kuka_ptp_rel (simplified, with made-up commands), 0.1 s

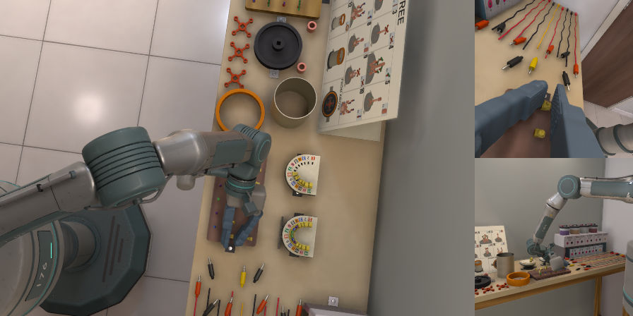R joints -30 77 73 134 -78 147, 559 105 43, -7 -85 -53, -99 1 12, 11. Torso joints 380. Base. Camera 559 135 1301, 0 13 -99, 99 13 1

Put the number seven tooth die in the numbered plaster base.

PTP_REL {A1 -0.04, A2 -1.92, A3 2.30, A4 -0.59, A5 1.41, A6 -1.32}
GRIP(9.2)
